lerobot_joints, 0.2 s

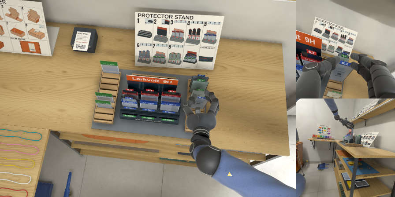R joints 129 42 -120 115 -60 -40 -123, 934 -260 1134, 91 -13 -40, -2 -97 26, 28, tips 0 -26 176, 15 23 178, -15 25 178. Torso joints 534. Base. Camera 518 -47 2200, 36 0 -93, 1 -100 0
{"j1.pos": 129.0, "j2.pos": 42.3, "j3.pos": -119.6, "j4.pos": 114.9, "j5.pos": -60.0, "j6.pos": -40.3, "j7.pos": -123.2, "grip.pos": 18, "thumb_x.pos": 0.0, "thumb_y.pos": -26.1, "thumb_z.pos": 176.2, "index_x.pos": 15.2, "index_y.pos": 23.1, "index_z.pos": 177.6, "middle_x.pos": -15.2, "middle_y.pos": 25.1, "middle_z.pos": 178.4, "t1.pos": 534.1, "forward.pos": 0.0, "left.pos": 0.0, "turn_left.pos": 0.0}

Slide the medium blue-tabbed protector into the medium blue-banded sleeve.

{"j1.pos": 132.2, "j2.pos": 39.8, "j3.pos": -117.7, "j4.pos": 115.7, "j5.pos": -65.7, "j6.pos": -36.8, "j7.pos": -118.0, "grip.pos": 8, "thumb_x.pos": 0.0, "thumb_y.pos": -23.4, "thumb_z.pos": 175.8, "index_x.pos": 15.2, "index_y.pos": 23.0, "index_z.pos": 177.7, "middle_x.pos": -15.2, "middle_y.pos": 20.7, "middle_z.pos": 177.4, "t1.pos": 533.6, "forward.pos": 0.0, "left.pos": 0.0, "turn_left.pos": 0.0}
